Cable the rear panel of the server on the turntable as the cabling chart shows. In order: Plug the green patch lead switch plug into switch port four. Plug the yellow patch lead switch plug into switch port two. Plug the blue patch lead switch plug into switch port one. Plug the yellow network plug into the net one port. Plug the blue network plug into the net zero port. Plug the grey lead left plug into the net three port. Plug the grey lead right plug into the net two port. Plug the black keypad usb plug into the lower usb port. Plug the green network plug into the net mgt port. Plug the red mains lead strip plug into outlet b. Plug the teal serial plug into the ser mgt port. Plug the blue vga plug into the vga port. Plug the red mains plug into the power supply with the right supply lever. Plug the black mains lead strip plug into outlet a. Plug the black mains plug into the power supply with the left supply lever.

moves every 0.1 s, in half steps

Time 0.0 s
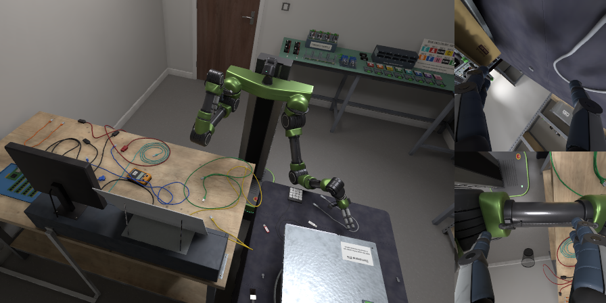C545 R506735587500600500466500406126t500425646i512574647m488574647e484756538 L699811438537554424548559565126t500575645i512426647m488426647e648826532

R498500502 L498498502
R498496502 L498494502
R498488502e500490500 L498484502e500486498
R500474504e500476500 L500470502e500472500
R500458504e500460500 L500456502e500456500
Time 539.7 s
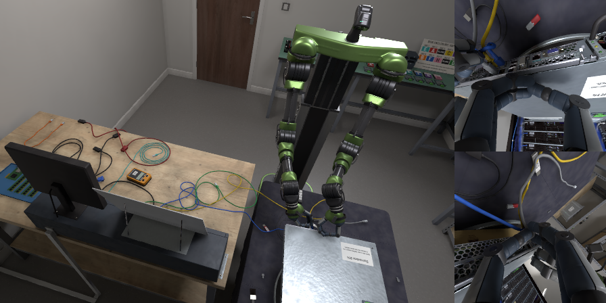C545 R632796424575562478561448560000t500495645i512504647m488507647e607745533 L646790406474589462581499441000t500504629i512497627m488496631e691744511

L504518501
hold
hold
hold
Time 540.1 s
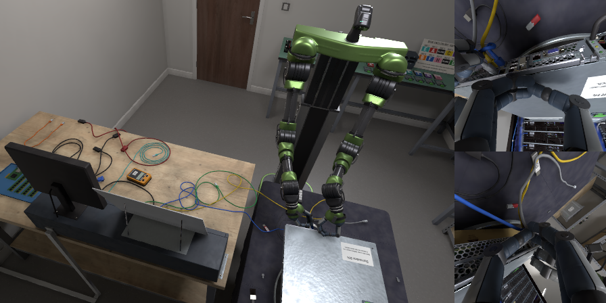C545 R632796425575562478561448560000t500495645i512504647m488507647e607745533 L646791406474589462581499441000t500505629i512498627m488496631e691744512

hold
hold
Lt500499499i500499503
Lt500499500
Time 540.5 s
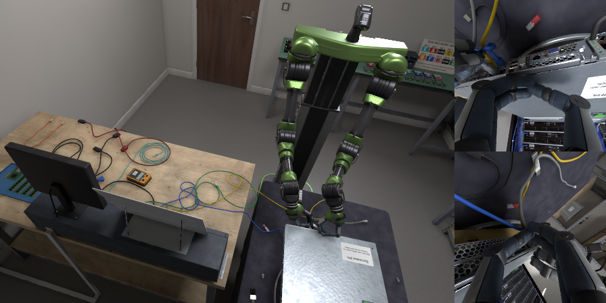C545 R632796424575562478561448560000t500495645i512504647m488507647e607746533 L645791406474589462581499441000t500505628i512498626m488496631e691744512

Li500499504
R500498498 Lt500499500i500499504
hold
R500498500
R500500502
R501500506
R501502508
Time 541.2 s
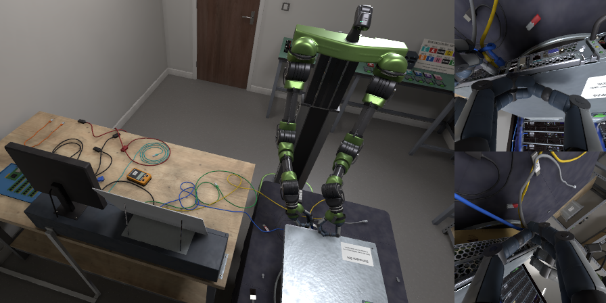C545 R631796425575562478561448561000t500495645i512504647m488507647e607746534 L645791406474589462581499441000t500505628i512498626m488496630e691744512

hold
hold
Rt500517490i500484492m500484493 Li500498504
Rt500519489i500483491m500482492
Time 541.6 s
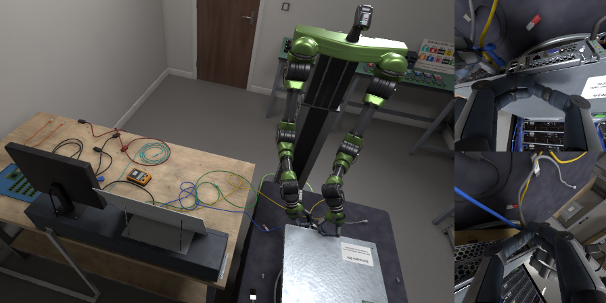C545 R632796425575562478561448561000t500494645i512504647m488507647e607746534 L645791406474589462581499441000t500505628i512498626m488496630e691744512

R500500502
hold
Lt500500499
Lt500500499
L504516501500500502500t500499500
R500500500500500504500 L504516501501500512500t500499500
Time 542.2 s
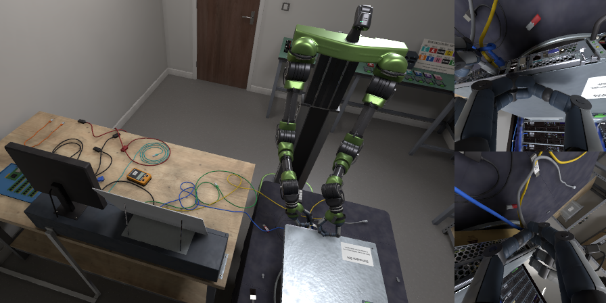C545 R632796426575562478561448561000t500494645i512504647m488506647e607746535 L645791406473589462581499441000t500505628i512498626m488497630e691744512

R502498500503500510500 L504514501505500522500
R504498500504500520500 L504514501506500532500
R506496497508500529500t500518490i500484492m500484492 L504514501508498535500
R508496497509500539500t500512494i500489495m500489495 L504514501506498532500
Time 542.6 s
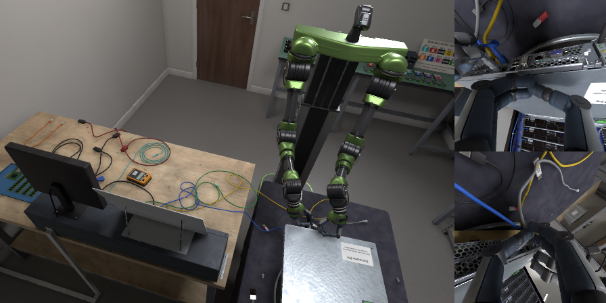C545 R632796426570569479565452560000t500494645i512504647m488506647e608746534 L645791406462585464580511441000t500505628i512497626m488497630e694745512

R507494495510500545500t500509496i500491496m500491497 L504514501505500526500
R507494495510500545500 L504516503504500518500
R507494495509500543500t500511495i500489495m500490496 L502516504
R505494495506500535500t500513493i500488494m500488495
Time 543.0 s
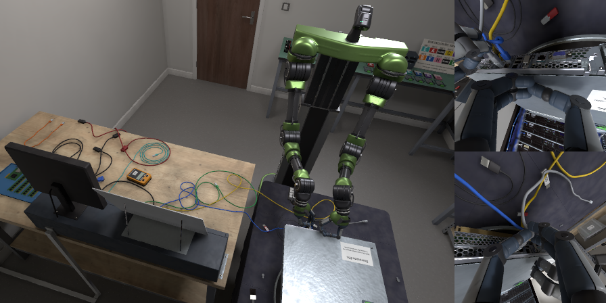C545 R632795425552584483574466557000t500494645i512504647m488506647e613744531 L645790406452581466578521441000t500505628i512497626m488497630e697746513

R505494495505500528500t500515492i500486493m500486494
Rt500517491i500485492m500485493 Lt500500501
Rt500519489i500483491m500484492
Rm500483492
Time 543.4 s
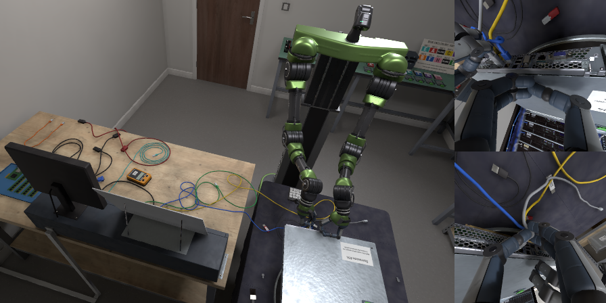C545 R633795425541590485578473557000t500494645i512504647m488506646e615743529 L645790406452581466578522441000t500505628i512497626m488497630e697746513

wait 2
R500500498
hold
R498502498
R496502499
R496502497t500519489
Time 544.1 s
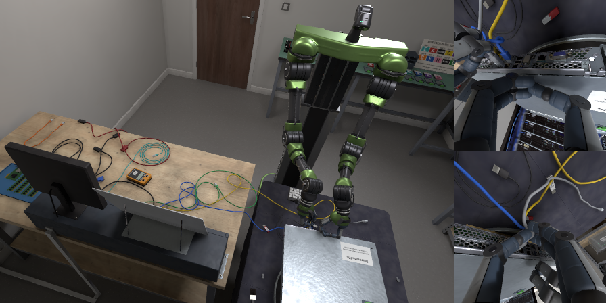C545 R632795425541590485578474557000t500494645i512504647m488506646e615743529 L645790406452581466578522441000t500505628i512497626m488497630e697746513

R495502493
R497502490 L504518503
R497500490
R497500488 L506518503
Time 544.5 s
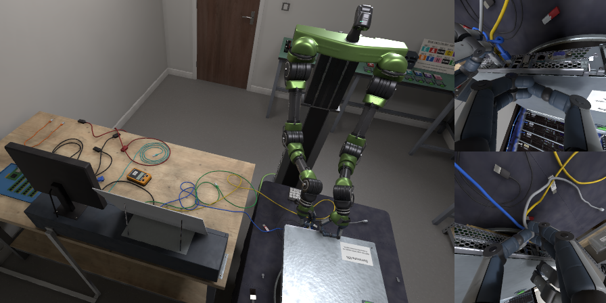C545 R632795424541590486578474557000t500494645i512504647m488506646e615742528 L645790406452581466578522441000t500505628i512497626m488497630e697746513

R496500486
R498500484
R498500484498500500500i500482491 L506518503
hold
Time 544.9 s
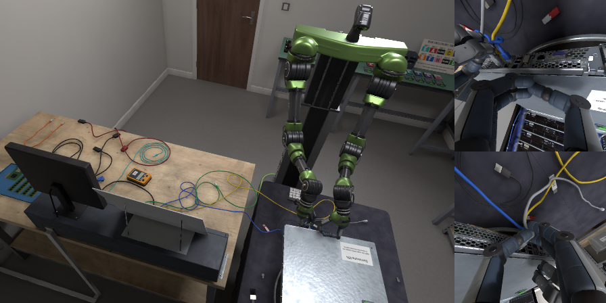C545 R632796424541590486578473557000t500494645i512504647m488506646e615742527 L645790406452581466578522441000t500505628i512497626m488497630e697746513

hold
Lt500499500
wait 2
R499498488498500496500
R497498488497500490500
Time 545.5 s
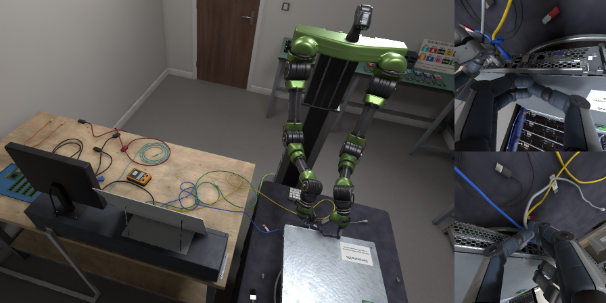C545 R631796424541590486578473557000t500494645i512504647m488506646e615741527 L645790406452581466578522441000t500505629i512496627m488497630e697746512

R497498488494500487500
R497498488494500485500 Li500500503
R497498488494502487500
R496498486494502487500 L509518505
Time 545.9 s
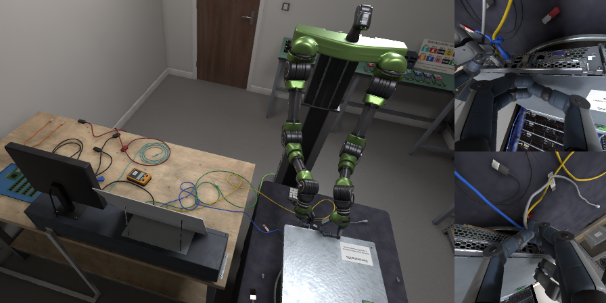C545 R631796423547587485576469557000t500494645i512504647m488506646e613742528 L645790406452581466578522441000t500505629i512496627m488497630e697746512

R498498484495502489500
R498498484495500489500
Li500501503
hold
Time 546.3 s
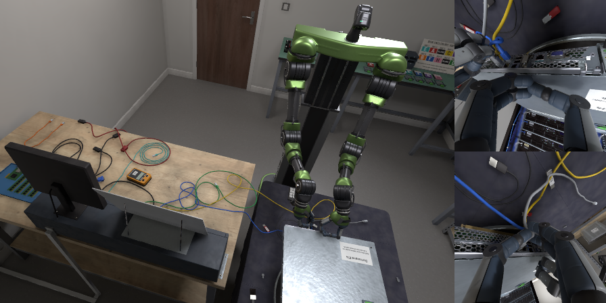C545 R631796423551585483575466557000t500494645i512504647m488506646e612743528 L645790406451580466578522441000t500505629i512495628m488497630e697746513

L508520503
Li500502502
hold
hold
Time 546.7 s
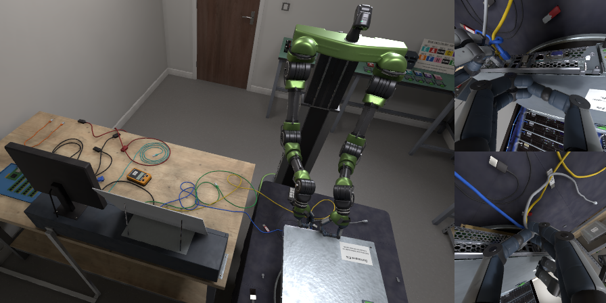C545 R630796423551584483575467557000t500494645i512504647m488506646e612743529 L645790406451580466578522441000t500505629i512495628m488497630e697746512

hold
R502500486498504496500
R502500488498508496500
R503498490496512497500
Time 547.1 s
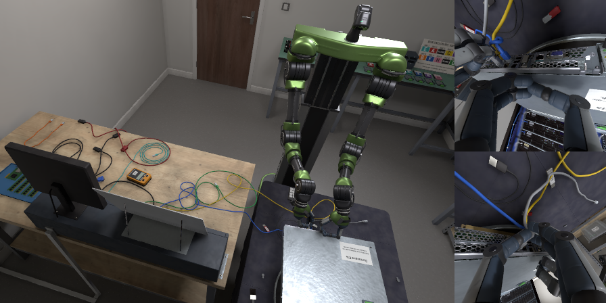C545 R630796423551584482576467556000t500494645i512504647m488506646e612743529 L645790406451580466578522441000t500505629i512495628m488497630e697746512

R503498492496512497500
R503498494494514499500
R503498494494514499500
R503498492
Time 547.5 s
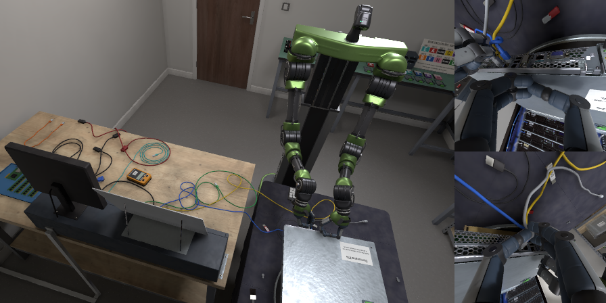C545 R631796423550584477579467552000t500494645i512504646m488506646e613744531 L645790406451580466578522441000t500505629i512495627m488497630e697746513

R501498488
hold
hold
hold
R501496494 L506520503
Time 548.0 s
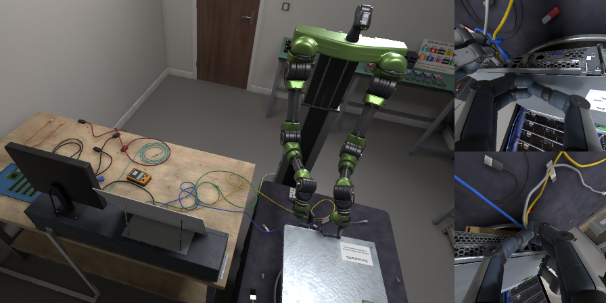C545 R631796423550583475580467550000t500494645i512504646m488506646e613745531 L645790406451580466578522441000t500505629i512496627m488497630e697746513

R502496498
R502496502 L504520503
R503498506 L502520504
R503498510 Li500502503
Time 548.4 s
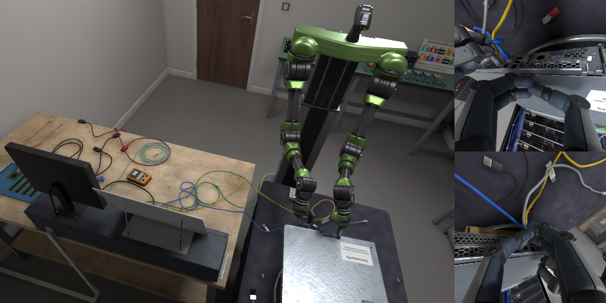C545 R631796424549583475580468550000t500493645i512503646m488505646e613745533 L645790406452581466578522441000t500505629i512496627m488497630e697746513

R503498512
Rt500518490i500486493m500486494
Rt500516492i500488494m500489495
Rt500518490i500487493m500487494
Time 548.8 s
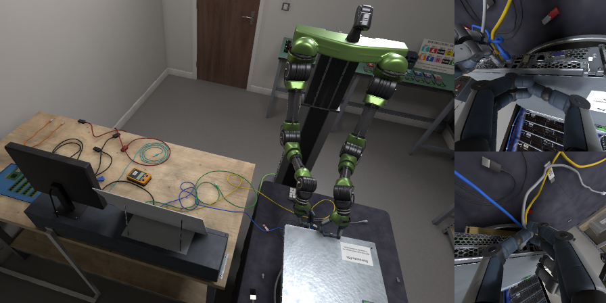C545 R632796424549583474580468550000t500493645i512502646m488504646e613746534 L645790406452581466578522441000t500505629i512496626m488497630e697746513

Rt500520489i500485492m500486493
Rt500521488i500484492m500485493
hold
Ri500485492
R498500502t500514492i500491494m500491495
R498500500t500502497i500503498m500502499
Rt500493500i500511500m500509501
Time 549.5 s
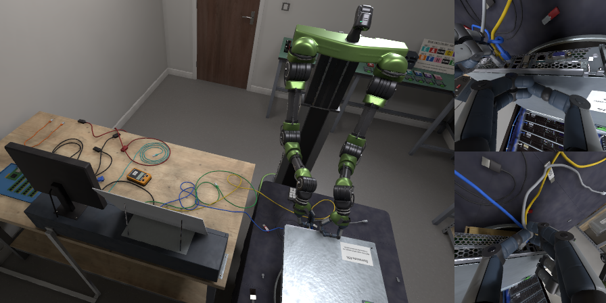C545 R632796424550583474580468550000t500493645i512503646m488505645e613746534 L645790406452581466578522441000t500505629i512497626m488497630e697746513

R498496502t500492501i500512501m500510502
R495492505t500491502i500512502m500511503
R491486507t500492502i500505501m500505501
R487480510i500501500m500501500
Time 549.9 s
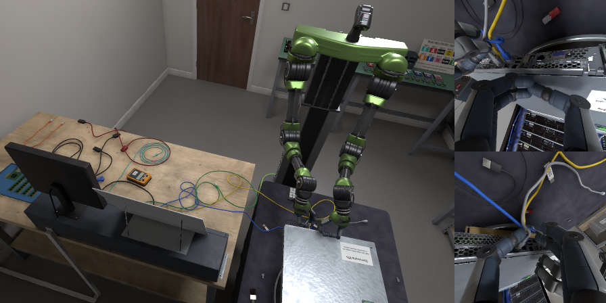C545 R631795425550583474580468550014t500484646i512515647m488515647e613746534 L645790406452581466578522441000t500505629i512497626m488497630e697746513

R484470516t500499500
R475446529t500502500 L504518503
R465422543t500503499 L504514503
R460402553 L504508503
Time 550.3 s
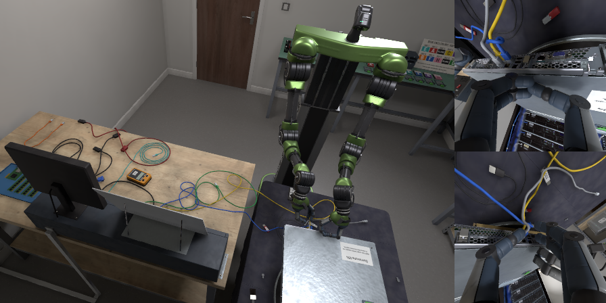C545 R627787429549583474580468550014t500484646i512515647m488515647e612748538 L645790406452581466578522441000t500505629i512497626m488497630e697746513

R458400556 L504494503
R469424542 L504458501
R483456526 L502426502
R494480513 L502424502t500499499i500500501
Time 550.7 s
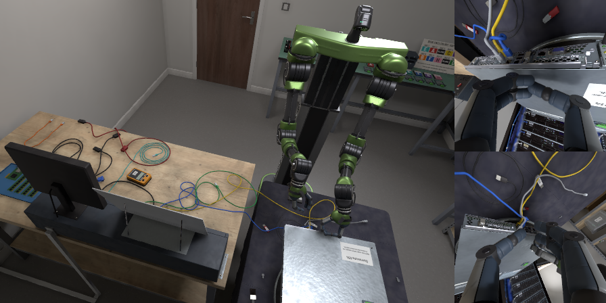C545 R622775435550583474580468550013t500485645i512515647m488515647e610750541 L646786406452581466578522442000t500505629i512497629m488497630e697746513

Lm500501500
hold
hold
hold
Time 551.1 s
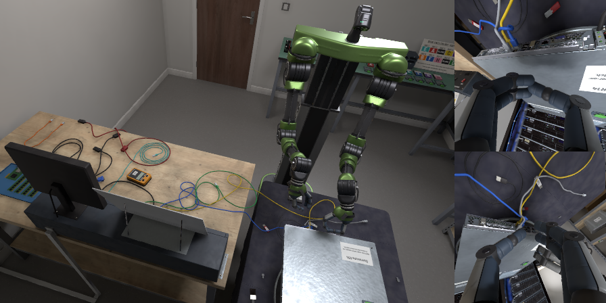C545 R622774436550583474580467550013t500485645i512515647m488515647e610750541 L646780407452581466578522442000t500506629i512497629m488497631e697746512

Lm500500499
hold
L500498502
hold
hold
hold
hold
hold
hold
hold
hold
hold
hold
hold
hold
hold
hold
hold
hold
hold
hold
hold
hold
hold
hold
hold
hold
hold
hold
hold
hold
hold
hold
hold
hold
hold
hold
hold
hold
hold
hold
hold
hold
hold
hold
hold
hold
hold
hold
hold
hold
hold
hold
hold
hold
hold
hold
hold
hold
hold
Lt500498500
hold
hold
Li500500501
Lt500499499
hold
hold
hold
hold
hold
hold
hold
hold
hold
hold
hold
hold
hold
hold
hold
hold
hold
hold
hold
hold
hold
hold
hold
hold
hold
hold
hold
hold
hold
hold
hold
hold
hold
hold
hold
hold
hold
hold
hold
hold
hold
hold
hold
hold
hold
hold
hold
hold
hold
hold
hold
hold
hold
hold
hold
hold
hold
hold
hold
hold
hold
hold
hold
hold
hold
hold
hold
hold
hold
hold
hold
hold
hold
hold
hold
hold
hold
hold
hold
hold
hold
hold
hold
hold
Lt500498499
hold
hold
hold
hold
hold
hold
hold
hold
hold
hold
hold
hold
hold
hold
hold
hold
Lt500499500
hold
hold
Li500499500
hold
hold
Lt500499499i500500501
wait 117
Rt500491503i500508503m500508503
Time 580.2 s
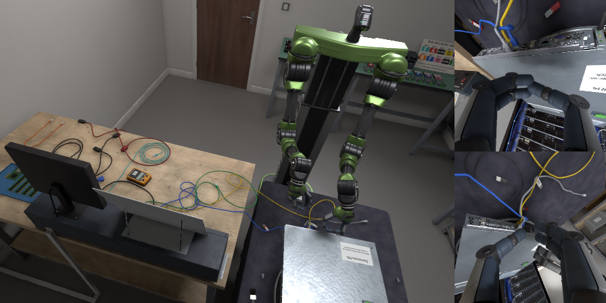C545 R622774436550583474580467550013t500485645i512515647m488515647e610750541 L646780406452581466578522442000t500505630i512496630m488496631e697746512

Rt500472506i500527505m500527505
Rt500456503i500542503m500547502
Rt500455498i500549497m500548497
Rt500466495i500535495m500534495
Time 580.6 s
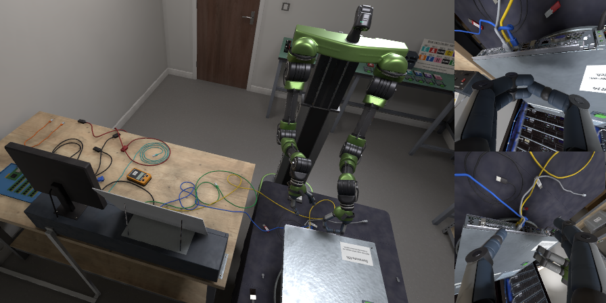C545 R622774436550583474580467550095t500443650i512555651m488557651e610750541 L646780406452581466578522442000t500505630i512496630m488496631e697746512

Rt500481495
hold
Rm500502499
hold
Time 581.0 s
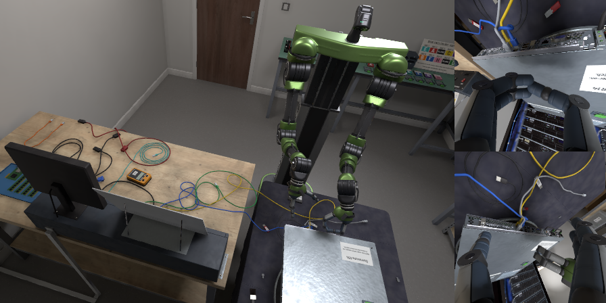C545 R622774436550583474580467550126t500425645i512573647m488574647e610750541 L646780406452581466578522442000t500505630i512496630m488496631e697746512

hold
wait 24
R520500512499494508500t500509501i500492500m500492500 L523484509507490507500
R541504521500486514500t500513501i500489500m500488500 L546470516516478516500
R566510532499478524500t500512500i500490500m500489500 L576452527526464531500
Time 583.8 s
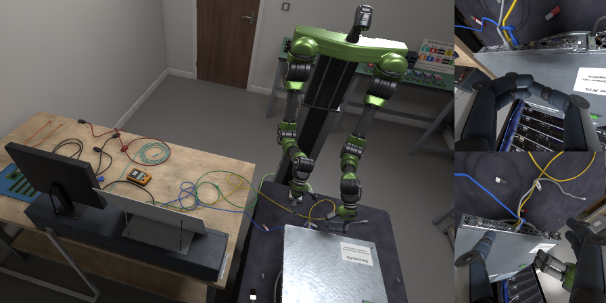C545 R625775437547585476579471553112t500435646i512564647m488564647e611750542 L649777408450580467580529448000t500505630i512496630m488496631e698746512

R584514540500470532500t500510499i500490499m500490499 L595440537534454544500
R592518543498466536500t500510499i500490499m500490499 L606434545537446556500
R592520543498466536500t500511500i500490500m500489500 L607432549536442562500
R588524542496466533500t500512500i500488500m500488500 L605434550534442566500
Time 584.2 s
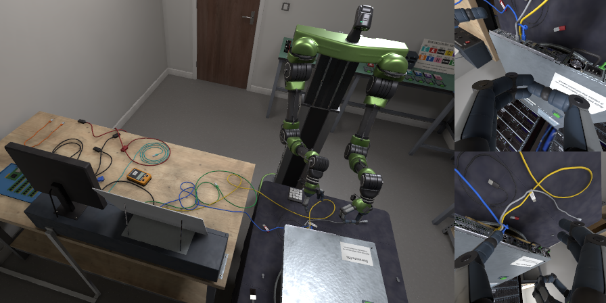C545 R639778444534593483573486567087t500448646i512552647m488551647e616751546 L665767414438570464578559480000t500505630i512496630m488496631e706749515

R581526538496466531500t500512496i500488496m500488495 L601434548530440567500
R575530537495466527500t500511492i500489493m500488492 L599436548528440567500
R571530534495466527500t500513485i500487485m500487485 L597440549526438567500
R566534532495466525500t500512487i500488487m500489488 L598442546524436568500
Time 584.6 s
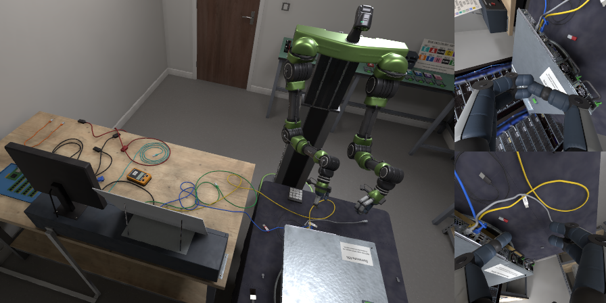C545 R650783449522597485561498579052t500464635i512534636m488533635e621753550 L681757421430551451552584513000t500505630i512496630m488496631e715753522

R564536528497468523500t500511492i500489492m500490493 L598444546524436568500
R560538527496468521500t500510497i500490497m500490498 L598444544524436566500
R558538525496468519500t500506499i500494499m500494499 L596446545522436566500
R556540525496468517500t500505500i500495500m500495500 L596448545522434566500
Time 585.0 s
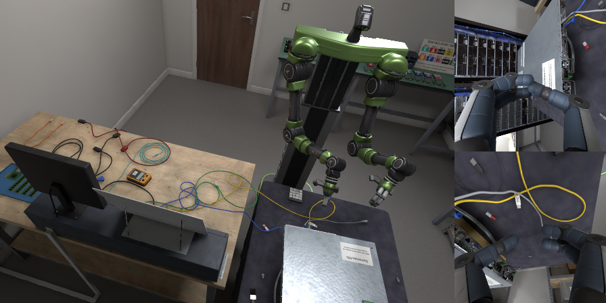C545 R659788453514598487548505588032t500475629i512524631m488524631e624753552 L694749426434536434516593534000t500505630i512496630m488496631e720756532

R555540523496468515500t500501500i500499500m500499500 L596452547522434566500
R553542524498468514500t500506498i500496499m500496499 L596454547524434566500
R551544524498468512500t500502499i500498499m500498499 L597456549524436566500
R549546524499470512500t500507497i500495498m500494498 L595456549524436568500
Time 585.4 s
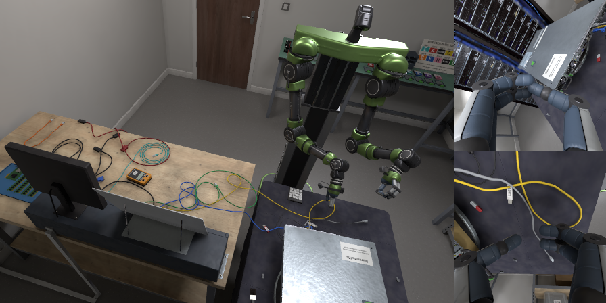C545 R667795456508599487531510595025t500479628i512521630m488521630e626753554 L710742433451525416470585543000t500505630i512496630m488496631e721758543

R549546522499470510500t500501500i500499500m500499500 L595458549524436568500
R549546522501470510500t500506498i500495499m500495499 L593460551522436568500
R547546522501470508500t500497502i500501501m500502501 L593462553522438568500
R547548524503470508500t500497502m500502501 L593464555523438570500
